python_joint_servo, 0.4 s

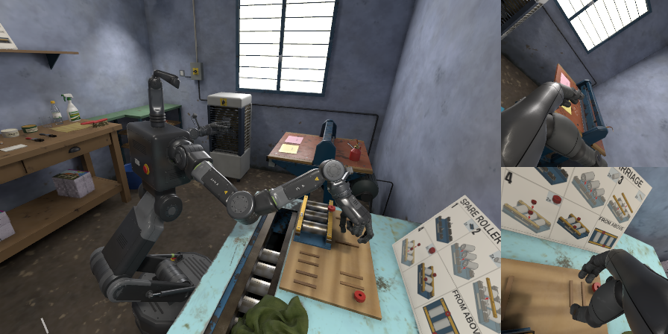R joints -6 73 50 71 28 -94 44, 246 -824 145, 0 1 -100, -1 -100 -1, 42, tips 15 18 124, 24 75 126, 7 75 125, -10 40 66, -21 39 60. L joints 20 0 0 132 15 -56 87, 521 143 260, 65 -75 10, -76 -65 4, 96, tips 15 12 123, 21 -106 124, 4 -106 125, -13 -107 122, -28 -104 102. Torso joints 262. Base. Camera -423 -1007 651, 65 63 -42, 71 -71 3
right.servo_j([-0.099, 1.267, 0.876, 1.230, 0.489, -1.641, 0.774])
right.gripper.move(0.042)
right.move_thumb(0.015, 0.018, 0.124)
right.move_index(0.024, 0.075, 0.126)
right.move_middle(0.007, 0.075, 0.125)
right.move_ring(-0.010, 0.040, 0.066)
right.move_little(-0.021, 0.039, 0.060)
left.servo_j([0.356, -0.008, 0.003, 2.306, 0.256, -0.985, 1.526])
left.gripper.move(0.096)
left.move_thumb(0.015, 0.012, 0.123)
left.move_index(0.021, -0.106, 0.124)
left.move_middle(0.004, -0.106, 0.125)
left.move_ring(-0.013, -0.107, 0.122)
left.move_little(-0.028, -0.104, 0.102)
torso.move(0.262)
base.move(0.000, 0.000, 0.000)

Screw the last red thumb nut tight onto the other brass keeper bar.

right.servo_j([-0.092, 1.269, 1.149, 0.951, 0.422, -1.459, 0.326])
right.move_middle(0.007, 0.076, 0.125)
right.move_little(-0.022, 0.039, 0.060)
left.servo_j([0.354, -0.009, 0.003, 2.305, 0.255, -0.983, 1.525])
